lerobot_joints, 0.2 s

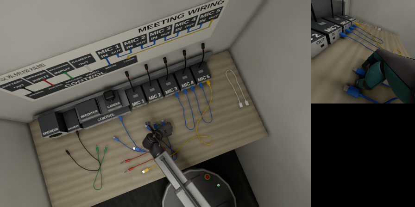R joints -12 70 161 -42 -73 132, 704 10 16, 34 -3 -94, -16 -99 -3, 21, tips 15 19 123, 14 75 123, 6 36 87, -8 32 78, -18 32 70. Torso joints 699. Base. Camera 611 104 1404, 17 -7 -98, -42 -91 0
{"j1.pos": -12.1, "j2.pos": 70.3, "j3.pos": 160.7, "j4.pos": -42.1, "j5.pos": -72.5, "j6.pos": 132.1, "grip.pos": 23, "thumb_x.pos": 14.9, "thumb_y.pos": 19.5, "thumb_z.pos": 123.3, "index_x.pos": 14.4, "index_y.pos": 75.5, "index_z.pos": 123.2, "middle_x.pos": 6.3, "middle_y.pos": 36.3, "middle_z.pos": 86.7, "ring_x.pos": -8.5, "ring_y.pos": 31.6, "ring_z.pos": 78.2, "little_x.pos": -18.3, "little_y.pos": 32.5, "little_z.pos": 70.5, "t1.pos": 698.8, "forward.pos": 0.0, "left.pos": 0.0, "turn_left.pos": 0.0}

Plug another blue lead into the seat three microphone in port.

{"j1.pos": -12.1, "j2.pos": 70.3, "j3.pos": 160.8, "j4.pos": -42.1, "j5.pos": -72.5, "j6.pos": 132.1, "grip.pos": 16, "thumb_x.pos": 14.9, "thumb_y.pos": 24.1, "thumb_z.pos": 122.2, "index_x.pos": 15.4, "index_y.pos": 70.3, "index_z.pos": 123.2, "middle_x.pos": 6.3, "middle_y.pos": 36.0, "middle_z.pos": 86.6, "ring_x.pos": -8.8, "ring_y.pos": 31.4, "ring_z.pos": 77.8, "little_x.pos": -17.8, "little_y.pos": 32.2, "little_z.pos": 70.6, "t1.pos": 698.8, "forward.pos": -0.1, "left.pos": -0.1, "turn_left.pos": 0.0}
